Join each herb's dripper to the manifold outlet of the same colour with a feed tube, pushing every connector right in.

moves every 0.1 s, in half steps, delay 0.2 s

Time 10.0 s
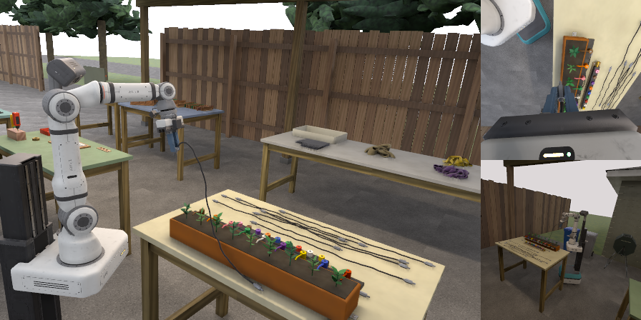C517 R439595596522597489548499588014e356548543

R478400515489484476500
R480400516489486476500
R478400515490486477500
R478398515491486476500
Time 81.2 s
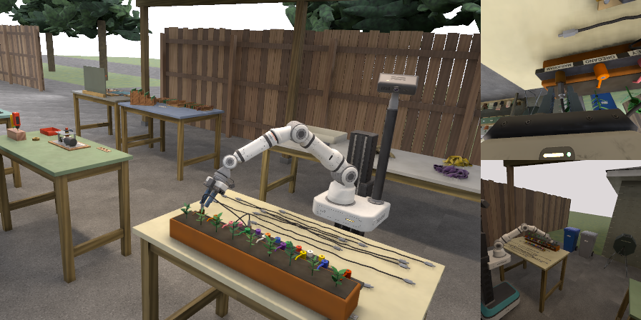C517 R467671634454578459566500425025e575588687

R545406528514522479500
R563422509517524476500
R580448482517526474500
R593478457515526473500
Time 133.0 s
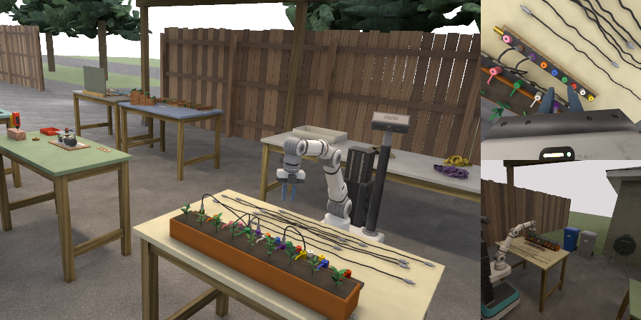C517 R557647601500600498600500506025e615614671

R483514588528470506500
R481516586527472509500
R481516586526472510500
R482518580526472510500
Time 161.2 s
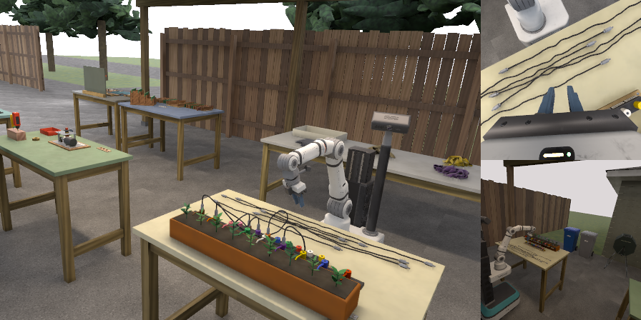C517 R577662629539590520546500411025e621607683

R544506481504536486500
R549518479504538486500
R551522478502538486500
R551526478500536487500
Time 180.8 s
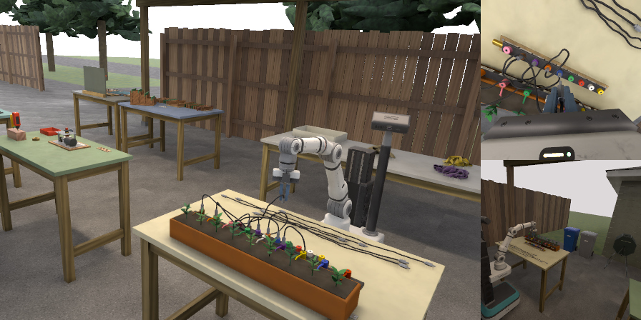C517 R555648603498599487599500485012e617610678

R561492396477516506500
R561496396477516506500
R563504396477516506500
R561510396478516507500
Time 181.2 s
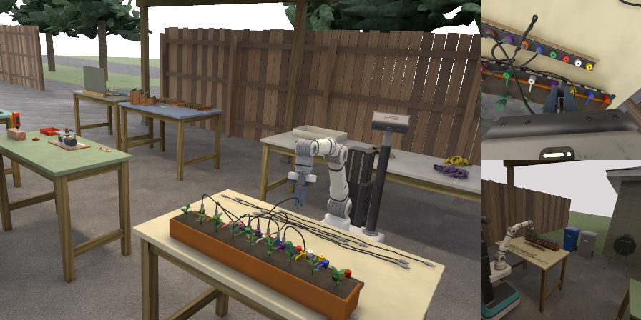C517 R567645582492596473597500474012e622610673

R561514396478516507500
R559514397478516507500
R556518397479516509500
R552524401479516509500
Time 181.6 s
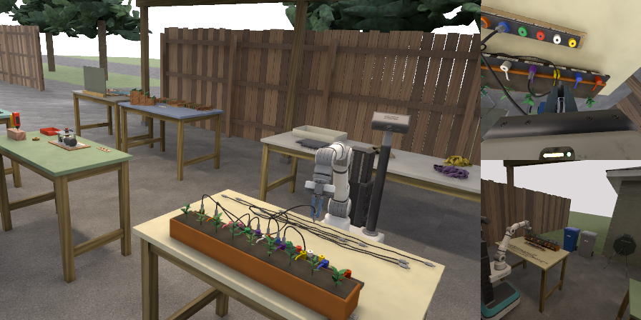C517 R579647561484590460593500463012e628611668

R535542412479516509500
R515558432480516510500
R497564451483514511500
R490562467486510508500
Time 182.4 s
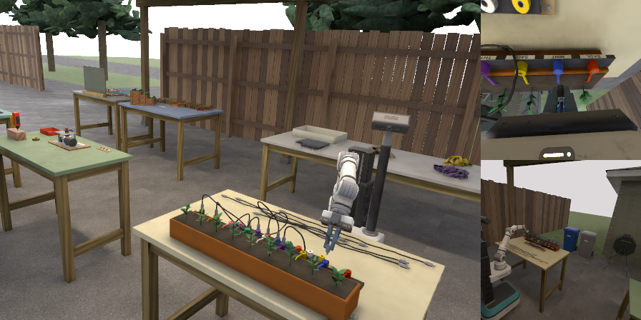C517 R586666536466577446584500446012e634616657

R498500501
hold
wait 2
R498506504
R498512507
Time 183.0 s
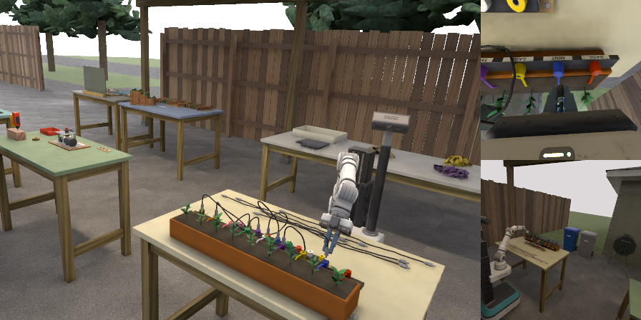C517 R586668536465576446584500445012e634617657

R497514505
R500512503
R500512500
R500512500
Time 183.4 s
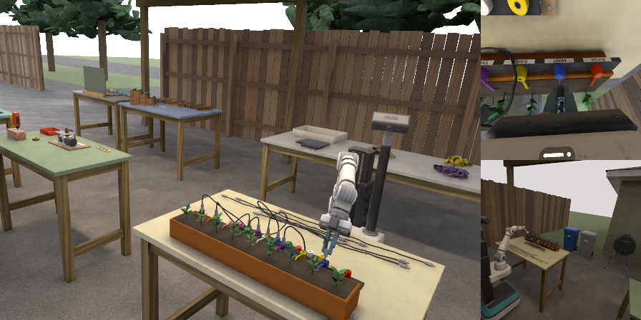C517 R585669537465576446584500445012e634617657

R500514500
R500516500
R500522500
R500528500504500499500
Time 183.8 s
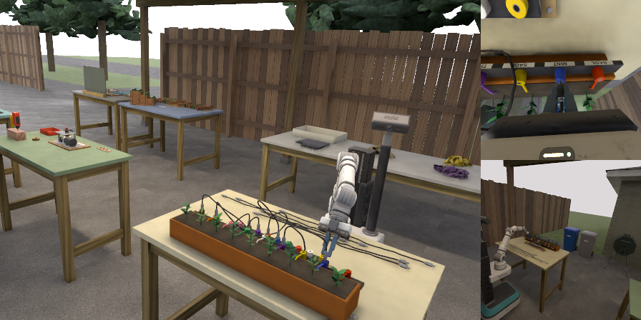C517 R585672536465576445584499445012e633617657

R499526498504500499500
R499530498506500498500
hold
hold
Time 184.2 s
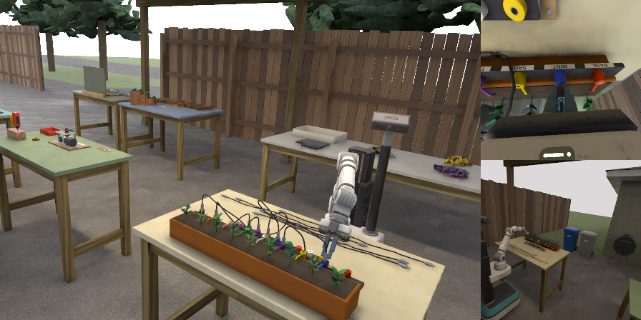C517 R585673537464576445584500445012e633617657

R500514500
R500506500503500498500
R500502500502500499500
R500498500
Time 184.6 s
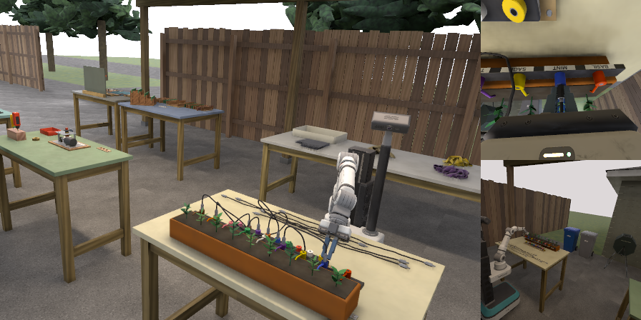C517 R585674536465576445584500445012e633617657

hold
hold
R501498502500500500513
hold
hold
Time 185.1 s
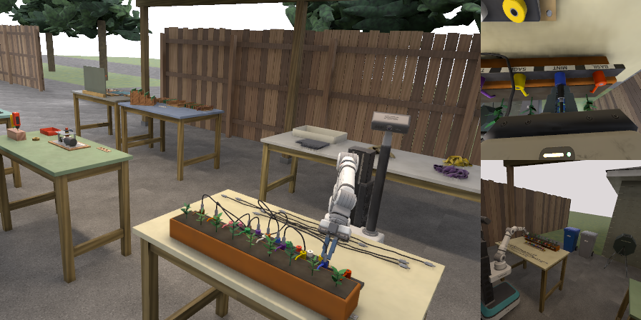C517 R585674536465576446584500445012e633617657

hold
hold
hold
R502484509503506498500
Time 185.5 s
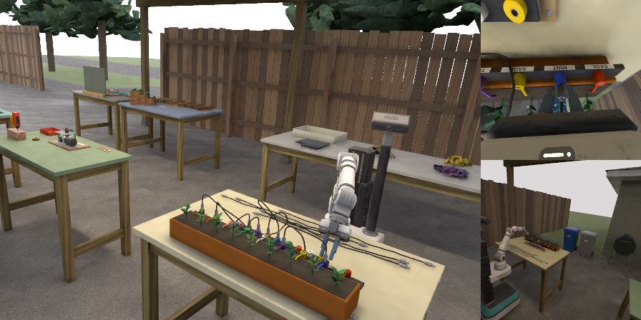C517 R585674537465576446584500445025e633617657

R507470515508512494500
R511450524513518490500
R515442529517522486500
R517432535520526484500
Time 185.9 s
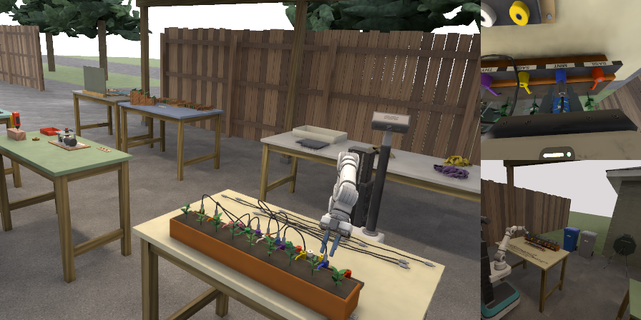C517 R586670539464579450581499441025e634617657

R521430537521528481500
R522432541520530480500
R522438544520530480500
R521450552518530478500
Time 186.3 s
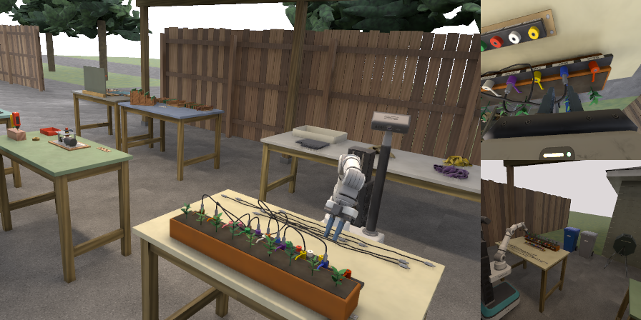C517 R590657545467589468569499428025e634619654

R521466559517530476500
R519480569514530476500
R519494576514528476500
R519510582513528474500
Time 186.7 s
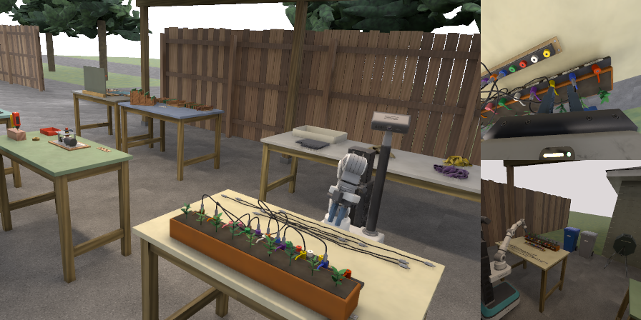C517 R594647556476596485553500415025e633623649

R517520586512530473500
R517526586512530473500
R519530582509528473500
R519534579507528474500
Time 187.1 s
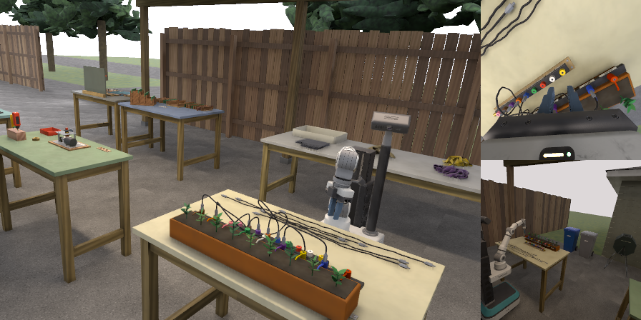C517 R598650572491600496534499406025e632616658

R519536579506530472500
R518536578506530472500
R518536578503530472500
R519536576501528472500
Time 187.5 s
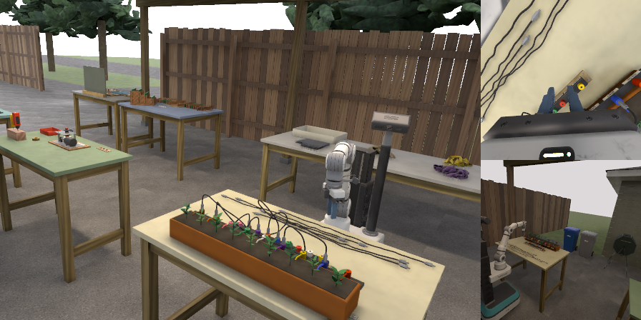C517 R602657588510600501514500401025e633609671

R518536575501528472500
R517536573501528472500
R517536573499528473500
R518536575496528472500
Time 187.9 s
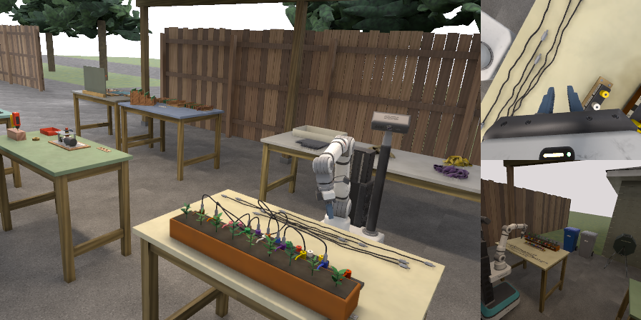C517 R605663602526596499497499400025e634603684

R519536572493528472500
R517536570493530472500
R516534572493530475500
R516536569492528473500
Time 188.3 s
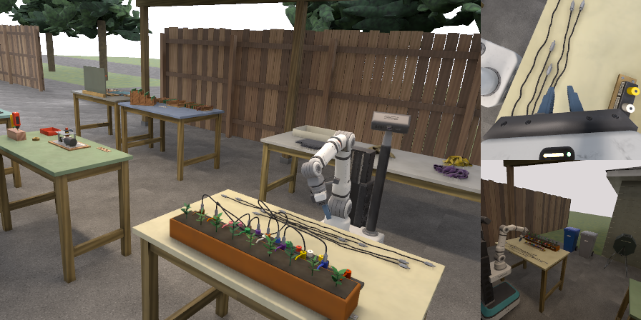C517 R609671618545588487474499403025e637600696

R517536563490528475500
R517540548489528476500
R522540531488526479500
R523542507490522480500
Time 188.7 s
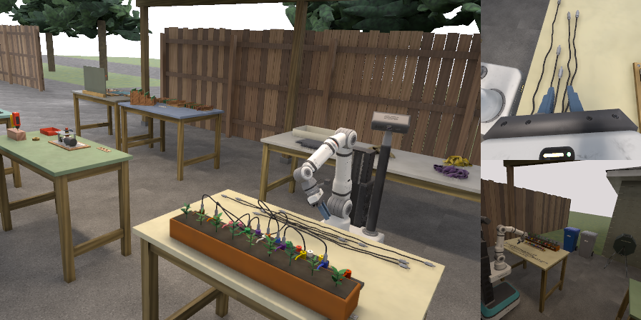C517 R612679631556578471455500411025e642598706

R524542489490520485500
R522536480492516486500
R519528482493512491500
R510516490
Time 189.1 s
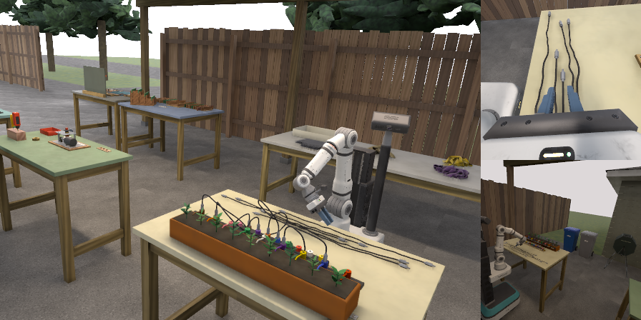C517 R617687632560567457441500419025e643598708

R503506495499502498500
hold
hold
hold
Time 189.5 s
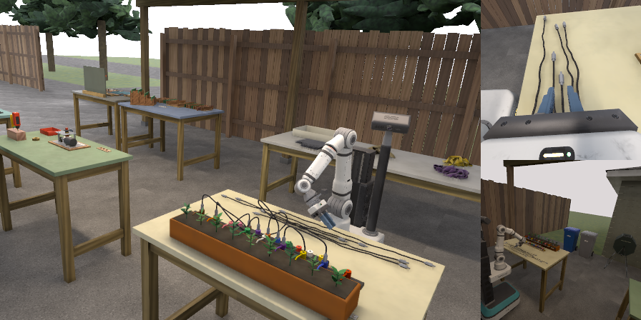C517 R619690630560564453438500422025e642598707

R514508489500502500496
R527516476
R541524465499502498500
R544528463499502498500
R540532466
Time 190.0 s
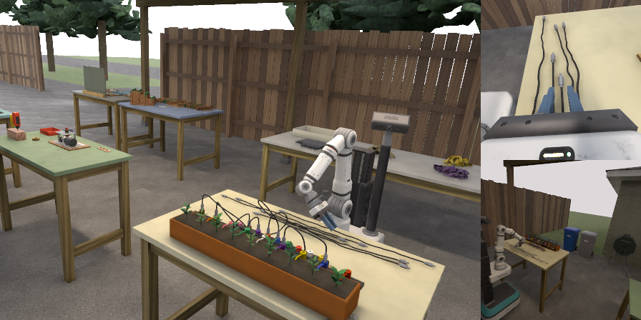C517 R621691628560564452437500422024e642598706

R530534474499502498500
R514530486
R505526496
R501516502
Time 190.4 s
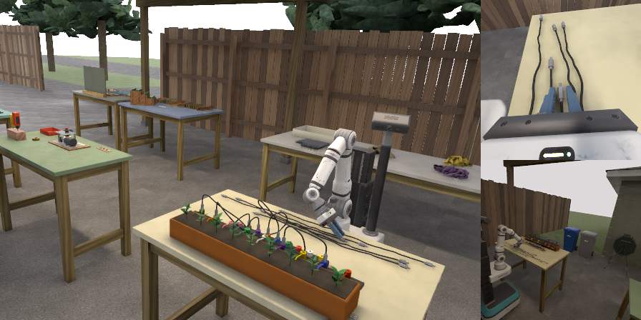C517 R629698621560563451437500423021e640598702

R500506500
hold
hold
R500500500501500502479
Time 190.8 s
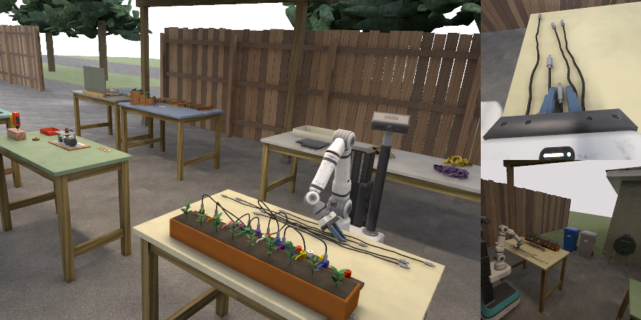C517 R630700621560563450436501423021e638599700

R500496500
R500494500
hold
hold
hold
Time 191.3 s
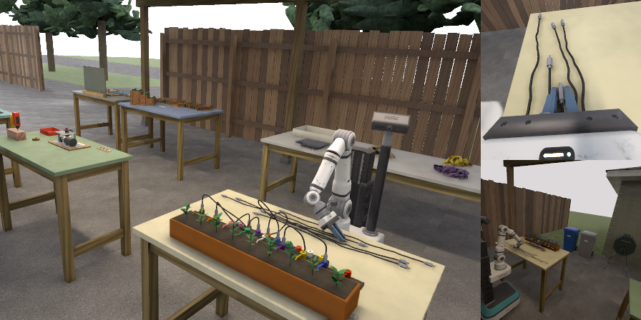C517 R630700621560563451436501423014e639599701

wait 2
R499498498
R496498495
R495500494
R495502494500500500510
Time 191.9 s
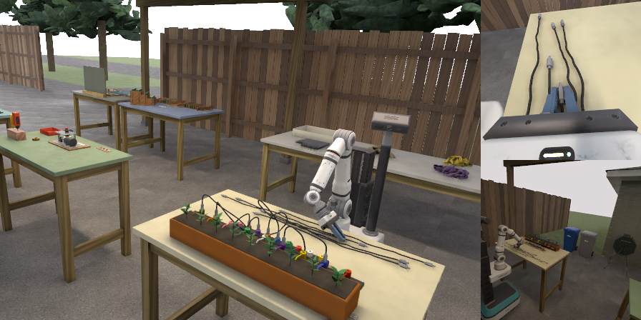C517 R629699620560563451436500423014e639599701

R498502497498500501507
hold
R500500500500500500500
hold
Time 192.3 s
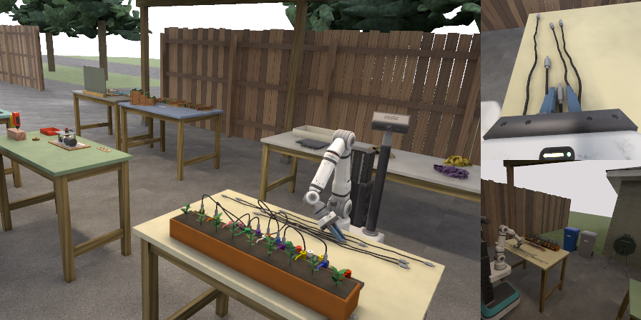C517 R629700619560563451436500423021e638599700

R500504500
R500508500
R500508500
R500506500
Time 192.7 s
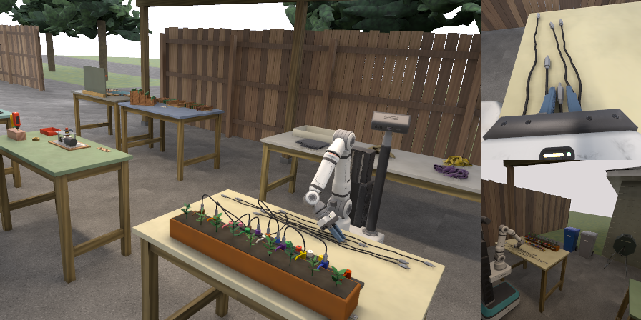C517 R629700619560563451436500423021e638599700

hold
hold
R500502500501500502479
R500498500
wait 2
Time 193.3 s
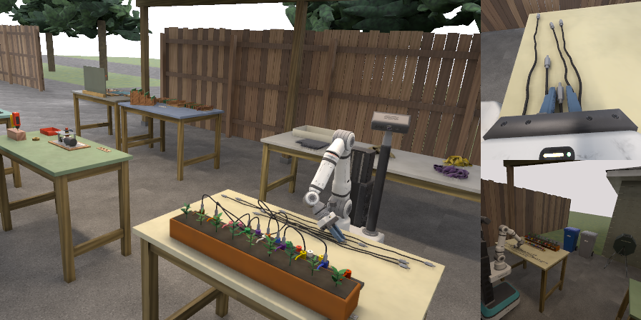C517 R629700619560563451436500423021e638599699

R500498500
hold
hold
hold
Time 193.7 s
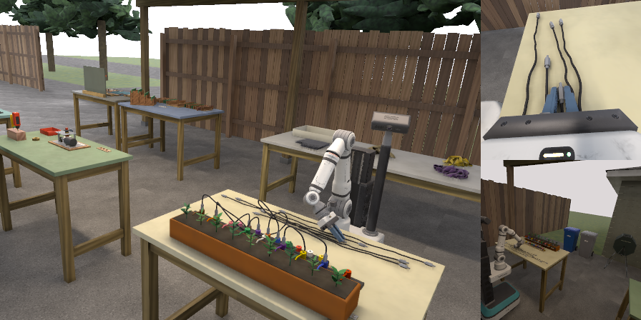C517 R629700619560563451436500423014e638599700

hold
R500486503502494503500
R500472503506488508500
R499456506510482515500
R497448505512480519500
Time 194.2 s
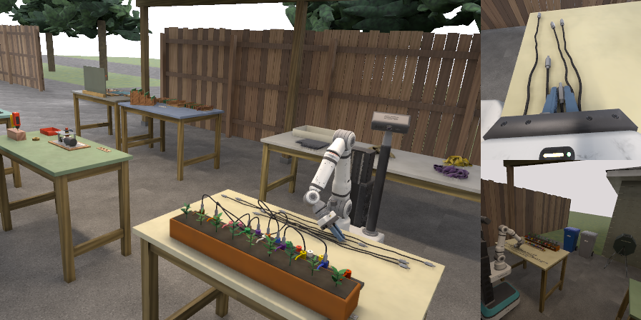C517 R629698620560565453438500421014e639599700

R488442501515476522500
R478442497514472524500
R463446491514472524500
R453452489511472524500
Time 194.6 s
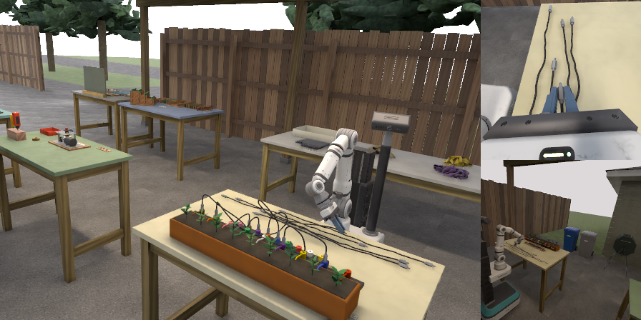C517 R627688620556576468451500413014e643598704

R445456485510472525500
R442458485508472527500
R439456484507472528500
R438458483507472528500
